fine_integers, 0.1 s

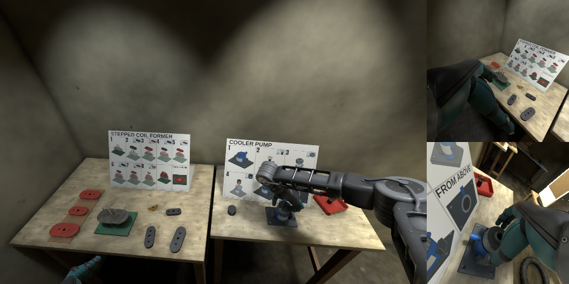R 402 -578 86, 1 -1 -100, -80 -61 0, 69, tips 15 5 125, 23 89 126, 6 89 125, -10 40 66. L 460 39 330, 26 -57 -78, -93 -36 -4, 96, tips 15 12 123, 21 -106 124, 4 -106 125, -13 -107 122. Base. Camera 228 -53 799, 62 -48 -62, -61 -79 0
40246,-57827,8551,28087,-13908,176,6925,1534,460,12463,2333,8905,12566,606,8866,12507,-982,3989,6587,46040,3867,32976,21978,-15267,8096,9600,1503,1196,12310,2111,-10564,12424,397,-10617,12530,-1256,-10692,12153,0,0,0

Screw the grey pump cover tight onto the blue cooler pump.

40113,-57838,8551,30585,-6973,199,6957,1590,430,12469,2332,8887,12567,606,8960,12515,-985,4036,6538,46024,3850,32969,21983,-15266,8097,9600,1502,1195,12310,2112,-10562,12425,397,-10616,12531,-1257,-10692,12153,3,3,4
